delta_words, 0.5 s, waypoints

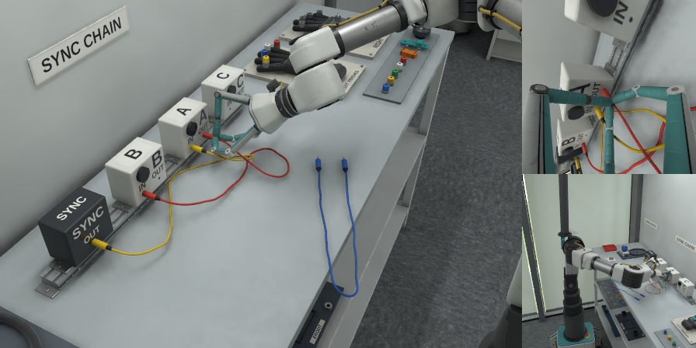R -118 679 934, -80 57 19, 45 78 -42, 2, tips 0 -1 162, 8 7 165, -8 6 166. Base. Camera 714, 0 64 77, 100 0 0

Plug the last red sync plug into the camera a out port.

R right 7 down 1 near 4 tipaway 0 close 2t500500501i491493497m510493496 B500500500
